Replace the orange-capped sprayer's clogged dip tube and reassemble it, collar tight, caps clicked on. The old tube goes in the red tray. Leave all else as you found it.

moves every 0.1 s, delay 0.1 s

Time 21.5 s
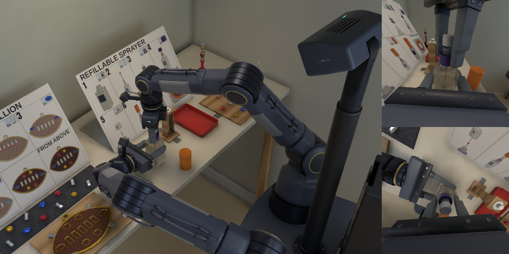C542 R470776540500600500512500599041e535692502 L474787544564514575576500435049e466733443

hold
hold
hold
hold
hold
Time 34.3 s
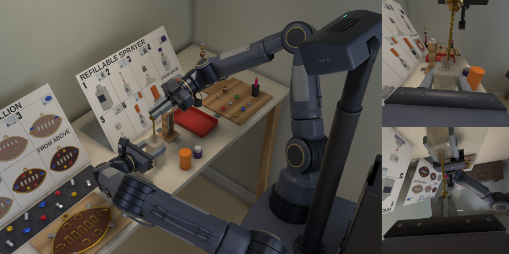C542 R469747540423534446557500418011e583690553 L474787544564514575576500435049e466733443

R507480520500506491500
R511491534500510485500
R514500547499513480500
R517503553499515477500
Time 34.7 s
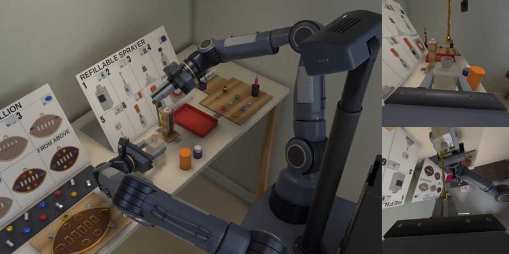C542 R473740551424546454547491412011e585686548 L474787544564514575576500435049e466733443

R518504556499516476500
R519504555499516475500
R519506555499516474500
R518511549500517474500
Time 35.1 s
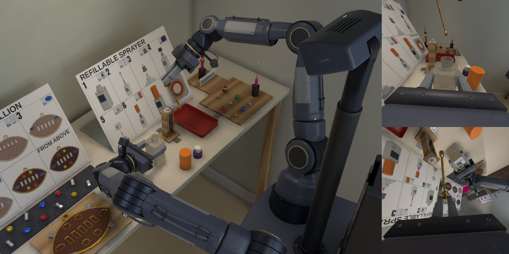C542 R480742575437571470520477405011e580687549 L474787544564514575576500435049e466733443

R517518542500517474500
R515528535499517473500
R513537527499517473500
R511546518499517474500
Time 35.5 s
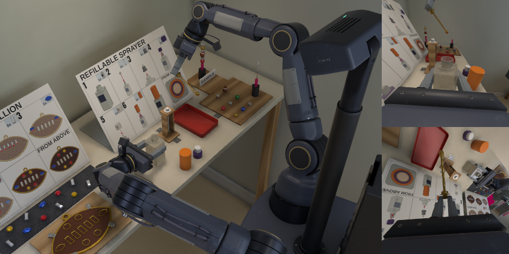C542 R487751593463591482485475404011e566693553 L474787544564514575576500435049e466733443

R509552509500516475500
R507556504500516475500
R506556500499516476500
R506553498499515477500
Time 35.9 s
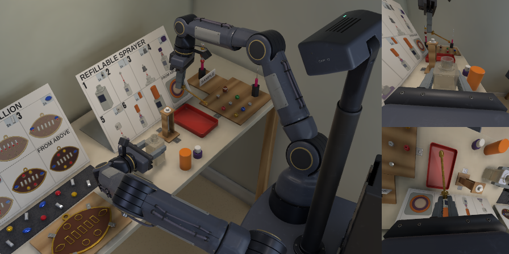C542 R491774598496599486455485412011e550703556 L474787544564514575576500435049e466733443

R505548498499513479500
R504538498500509485500
R503528498500505492500
R501520499
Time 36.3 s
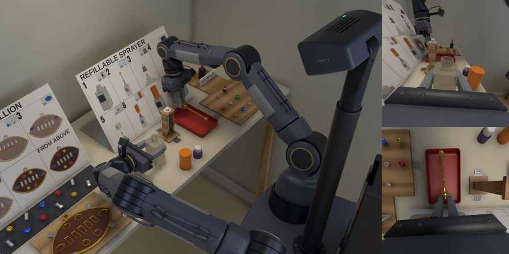C542 R493793597520597483438499421011e538717557 L474787544564514575576500435049e466733443

R500518499
R501514499
hold
hold
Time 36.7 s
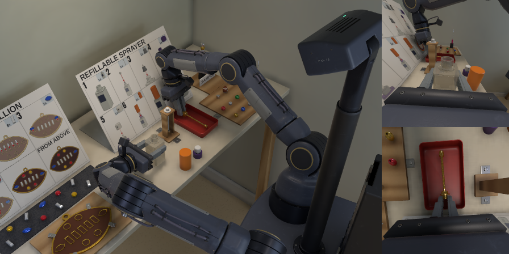C542 R493800597520596483438499422011e537719558 L474787544564514575576500435049e466733443

hold
R500499499
R500499499500500500513
hold
hold
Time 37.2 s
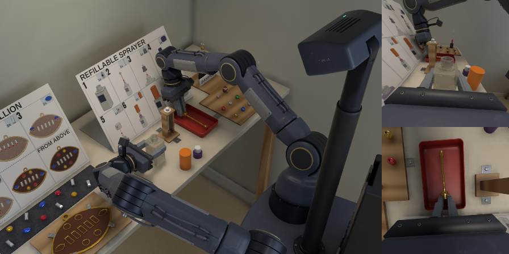C542 R493800597520596483438499422011e537719558 L474787544564514575576500435049e466733443

hold
hold
hold
R501497499
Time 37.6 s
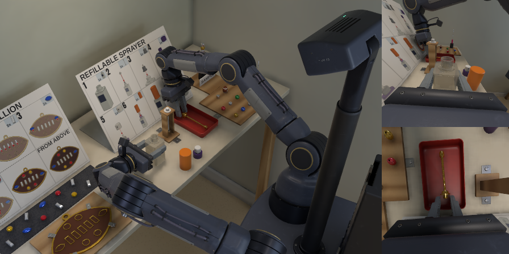C542 R493800597520596483438499422024e537719558 L474787544564514575576500435049e466733443

R501489499
R501479499
R500469499501500501500
R500462499503500502500
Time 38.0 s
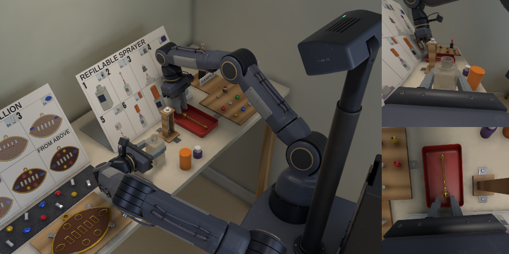C542 R493793597520597483438499422024e539716557 L474787544564514575576500435049e466733443

R499455498504500504500
R498450495504500505504
R494451486505500506500
R490457476506500507500
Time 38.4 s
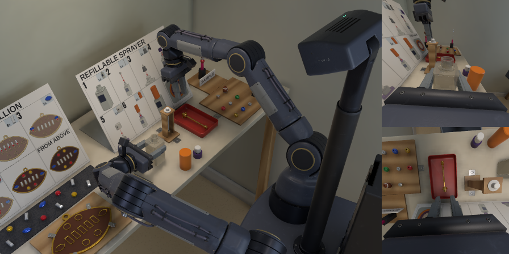C542 R491773595513599490438500422028e544704552 L474787544564514575576500435049e466733443

R486469465506500507500
R483481457505500507500
R483495457504500506500
R485503461504500504500
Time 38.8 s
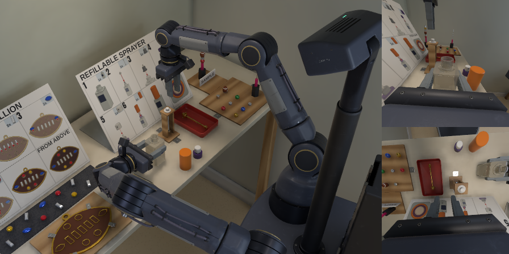C542 R484764579502600498438500422028e550692541 L474787544564514575576500435049e466733443

R490510473502500503500
R496512487
R500509496
R500503498500500500500
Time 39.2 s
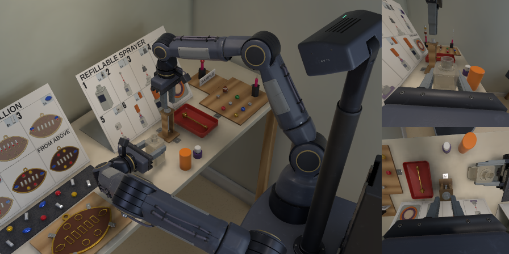C542 R481768572500600500437500422028e550691539 L474787544564514575576500435049e466733443

hold
hold
hold
R500504499
R498508499
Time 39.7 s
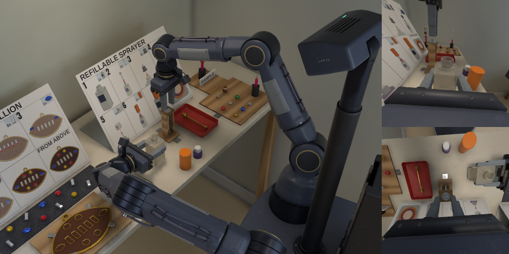C542 R481769571500600500437500422028e550691539 L474787544564514575576500435049e466733443

R498509499
R500508499
hold
R501501499
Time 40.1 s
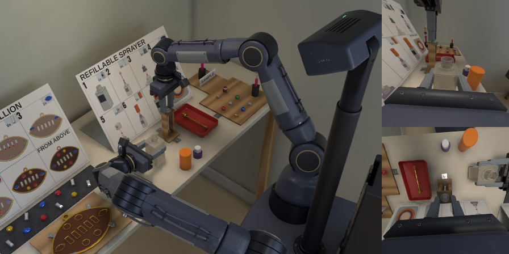C542 R480773571500600500437500422028e549692539 L474787544564514575576500435049e466733443

hold
R500499499500500500480
hold
hold
hold
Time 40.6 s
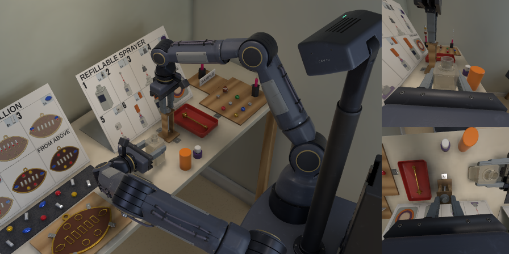C542 R480773571500600500437500422014e549692539 L474787544564514575576500435049e466733443

hold
hold
R501495499500500500496
R501487499
R501477499
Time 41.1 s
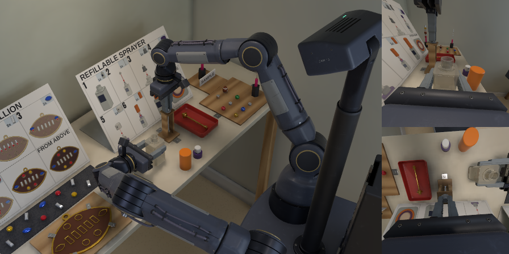C542 R480771571500600500437500422011e549692539 L474787544564514575576500435049e466733443

R501470499
R501462499
R501455499
R501455498
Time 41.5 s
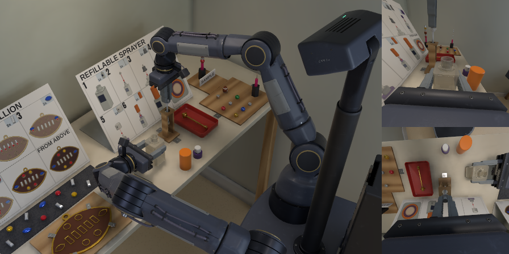C542 R480757571500600500437500422011e551690537 L474787544564514575576500435049e466733443

R500462497
R497473489
R493484475
R489493462
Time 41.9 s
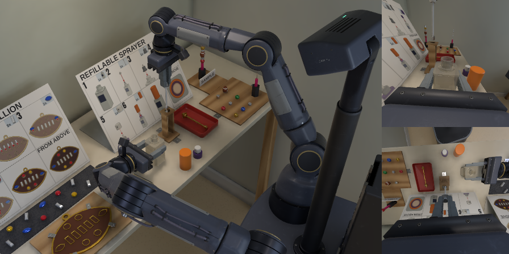C542 R479744569500600500437500422011e551689536 L474787544564514575576500435049e466733443

R487497453
R486501450
R486503453
R489507463
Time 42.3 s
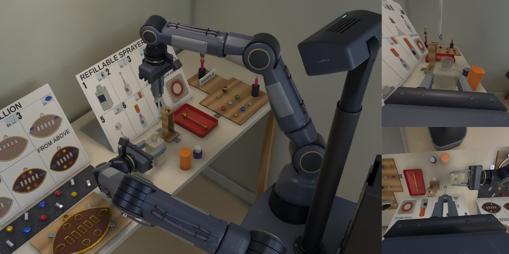C542 R473742548500600500437500422011e549687527 L474787544564514575576500435049e466733443

R494511478
R499511490
hold
hold
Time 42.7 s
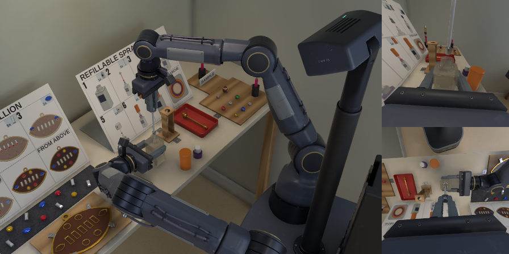C542 R471747540500600500437500422011e548687526 L474787544564514575576500435049e466733443

hold
hold
R501505500
R501511501
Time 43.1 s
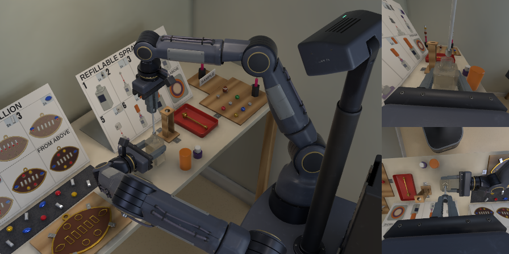C542 R470747540500600500437500422011e548687526 L474787544564514575576500435049e466733443

R501515501
R501517500
R501525499
R501533499
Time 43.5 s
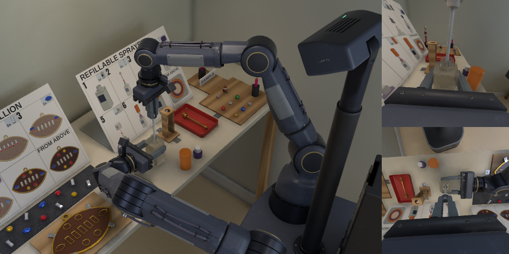C542 R470754541500600500437500422011e548687526 L474787544564514575576500435049e466733443

R501536499
R501533499
R501525500
R501516500
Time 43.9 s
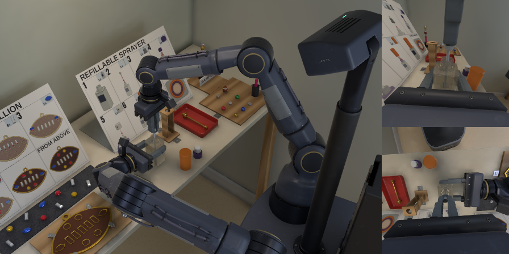C542 R471770541500600500437500422011e545689528 L474787544564514575576500435049e466733443

R501511499
R501508499
R500504499
hold
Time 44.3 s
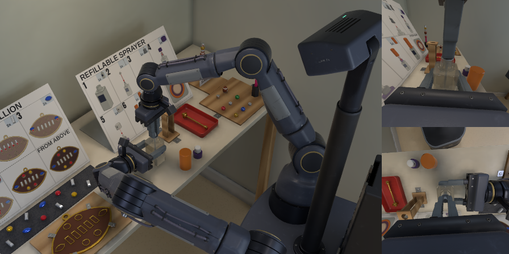C542 R470774541500600500437500422011e544690528 L474787544564514575576500435049e466733443

R501500499
hold
R501500500500500500518
hold
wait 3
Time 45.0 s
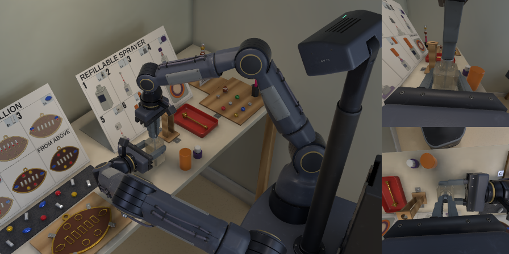C542 R470774541500600500437500422023e544690528 L474787544564514575576500435049e466733443

hold
R501497499501498500500
R502490499501491500500
R504484499500483501509
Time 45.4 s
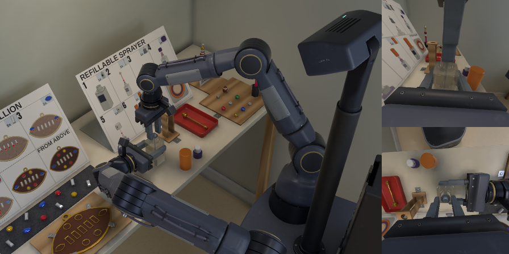C542 R470774541500600501440501420029e544690528 L474787544564514575576500435049e466733443

R514485502500476500500
R525490504500471500500
R532494505500468500500
R537497505500467500500
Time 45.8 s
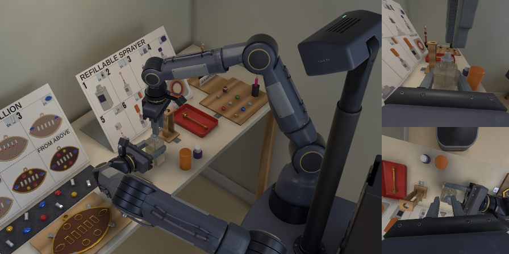C542 R478768542500600500473500404033e554685531 L474787544564514575576500435049e466733443

R539500505500467499500
R538501506500467499500
R535503505500466500500
R532507504500466500500
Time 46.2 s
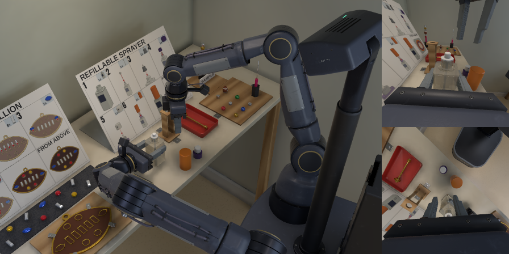C542 R493768544500600500523500403038e568682535 L474787544564514575576500435049e466733443

R527512504500466500500
R522516503500467499500
R517520502500467499500
R512524501500467500500
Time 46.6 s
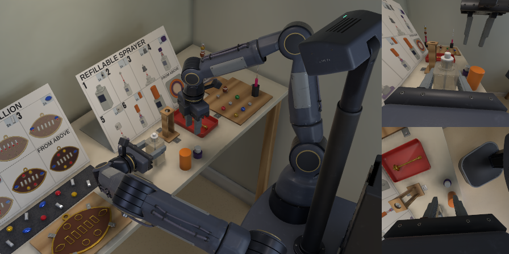C542 R504774546500600500567500426038e574681537 L474787544564514575576500435049e466733443

R507529501500467500500
R503531500500468500500
R501527499500473500500
R501520499500480500500
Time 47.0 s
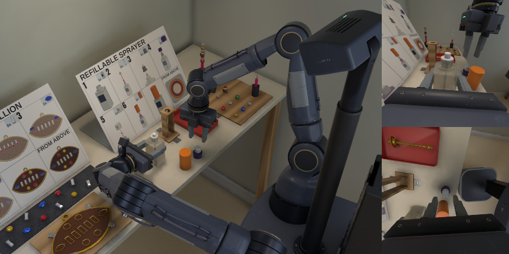C542 R506787547500600500594500465038e570684541 L474787544564514575576500435049e466733443

R501510499501490501500
hold
R501499499500500500500
hold
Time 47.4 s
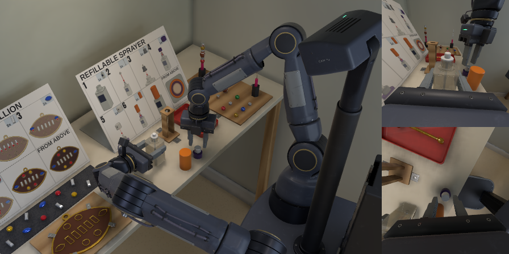C542 R507791546500600501598501478038e569685542 L474787544564514575576500435049e466733443

hold
R500505499
R500511498
R501513498e489502500
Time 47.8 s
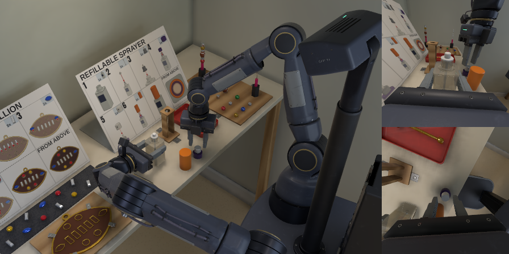C542 R506793546500600500598500478038e568686543 L474787544564514575576500435049e466733443

R501511499
hold
hold
hold
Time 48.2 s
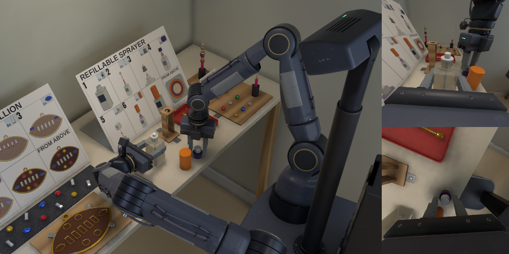C542 R507797546500600500598500478038e565686542 L474787544564514575576500435049e466733443

R501500499500500500463
hold
hold
hold
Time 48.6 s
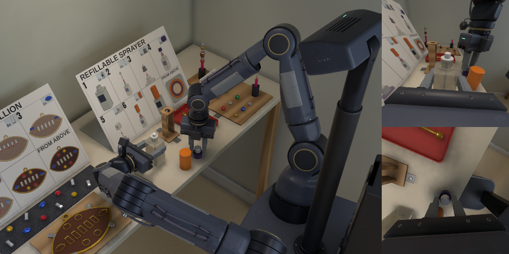C542 R507797546500600500597500478022e565686542 L474787544564514575576500435049e466733443

hold
hold
R500494499
R500486499
R501478500500497500500
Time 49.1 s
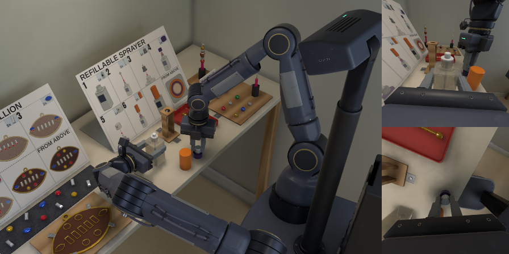C542 R507795546500600500597500478022e567685542 L474787544564514575576500435049e466733443

R501472500500491500500
R501468500500485500500
R501465499500482500500
R500465499500482500500
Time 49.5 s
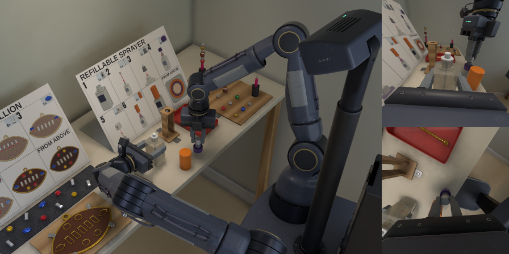C542 R507783546500600500600500494022e574682540 L474787544564514575576500435049e466733443

R500464499500482500500
R499466498500481500500
R496469498500481500500
R492473498500482500500
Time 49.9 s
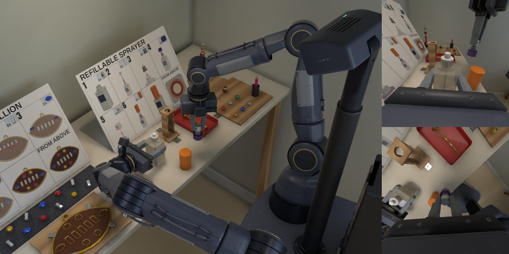C542 R506768546500600500598500521022e579681538 L474787544564514575576500435049e466733443

R488476497500482500500
R484481497500482500500
R481485496500482500500
R477488496501481500500
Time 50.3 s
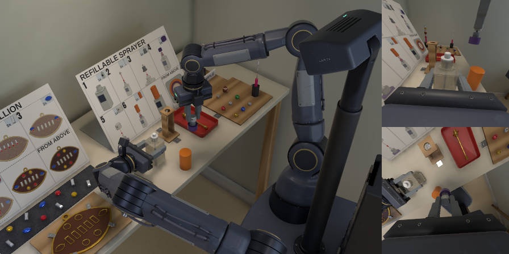C542 R501760545500600500590500544022e577681539 L474787544564514575576500435049e466733443

R473492495501481500500
R470496494500482500500
R467498494500482500500
R466499494500482500500
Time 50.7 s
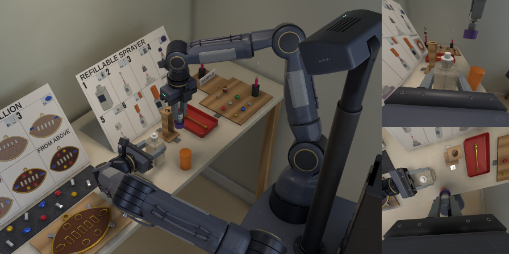C542 R488756543500600500571500570022e563686541 L474787544564514575576500435049e466733443

R465500494500483501500
R468502494500483501500
R476505495500483500500
R485505497500487500500
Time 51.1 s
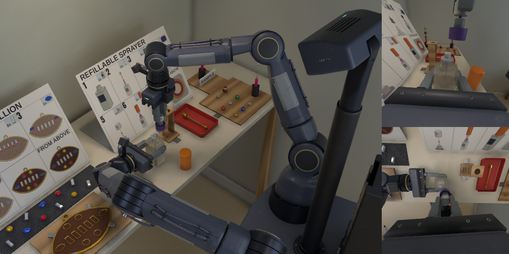C542 R473757541500600500551500586022e550692542 L474787544564514575576500435049e466733443

R494502498500494501500
hold
hold
hold
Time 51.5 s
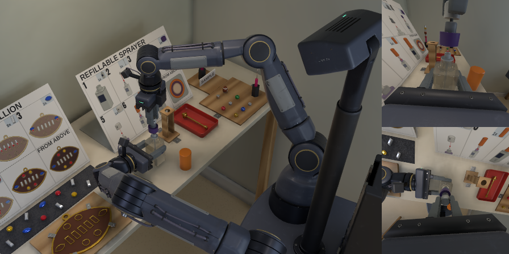C542 R470758540500600500543500590022e549693542 L474787544564514575576500435049e466733443

hold
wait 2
R502506500
R502513500
R502515500
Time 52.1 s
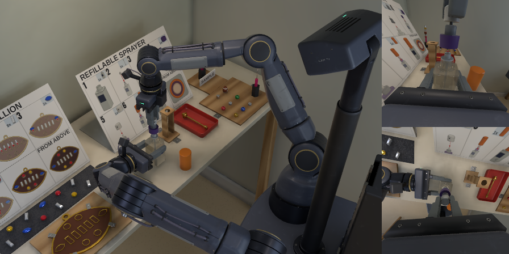C542 R471761540500600500543500590022e549693543 L474787544564514575576500435049e466733443

R501513500
R501510499
R501508499
R501507499
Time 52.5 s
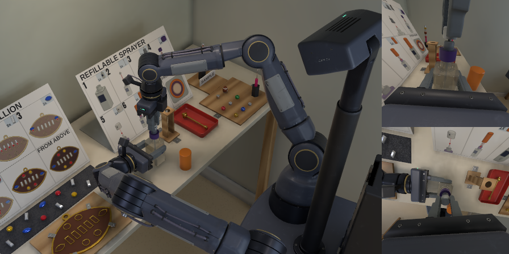C542 R471766541500600500543500590022e549694543 L474787544564514575576500435049e466733443

R501506499
R501504499
hold
hold
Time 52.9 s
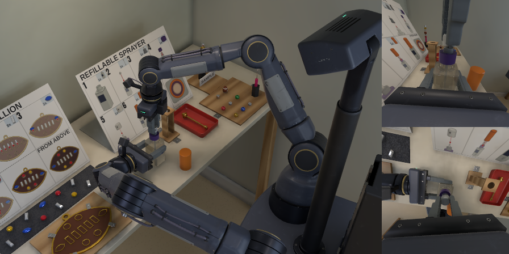C542 R471768540500600500543500590022e548695544 L474787544564514575576500435049e466733443

hold
hold
R501500500500500500521
hold
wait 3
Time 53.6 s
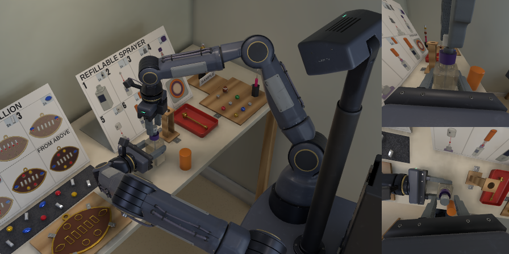C542 R471768541500600500543500590043e548695544 L474787544564514575576500435049e466733443

hold
R500501499500497500500
R500506499500491500500
R501510499500486500500
R501511499500485500500
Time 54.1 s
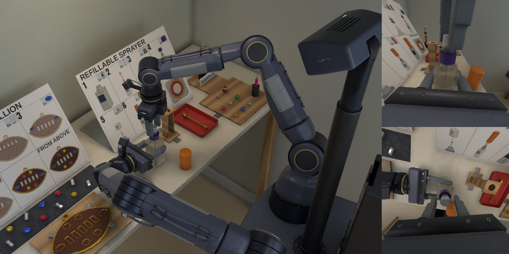C542 R470770540500600500535500594043e548696545 L474787544564514575576500435049e466733443

R501511500500485500500
R500511499500486500500
R501508499500489500500
hold
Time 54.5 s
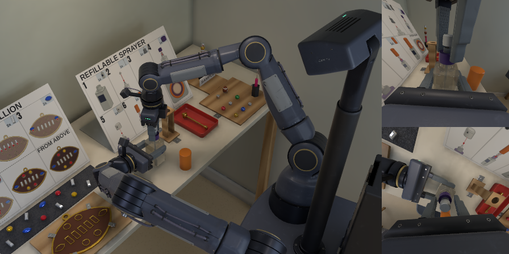C542 R470775540500600500514500599043e547698546 L474787544564514575576500435049e466733443

R501500500
hold
R501499499501500500460
R501499499501500500460
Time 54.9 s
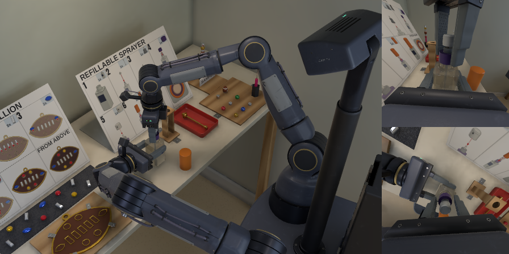C542 R471775540500600500512500599043e547698546 L474787544564514575576500435049e466733443

R501499499500500500460
hold
R501499500500500500466
hold
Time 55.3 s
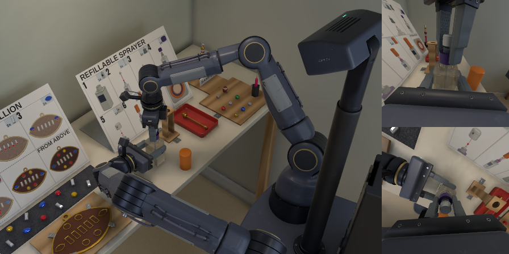C542 R471775540500600500512500599032e547698546 L474787544564514575576500435049e466733443

R501500500500513500500
R501500500500535501500
R501500500500551501500
R500500499500556500500
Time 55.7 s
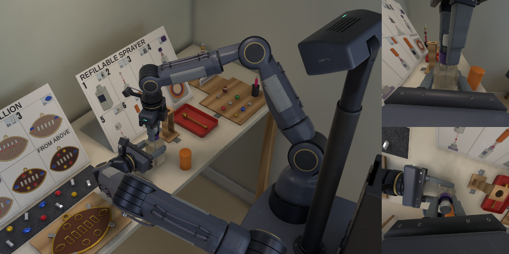C542 R471775540500600500553500585032e547696544 L474787544564515575576500435049e466733443

R500500499500557500500
R500500500501555500500
R501500500501556500500
R501500500501556500500
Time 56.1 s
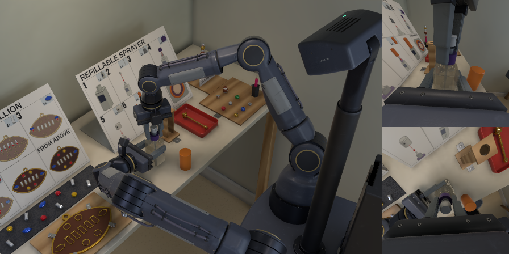C542 R470775540500600500596500527032e546694540 L473787544564514575576500435049e466733443

R501500500501555500500
R501500500501556500500
R501500500501556500500
R501500500501555500500
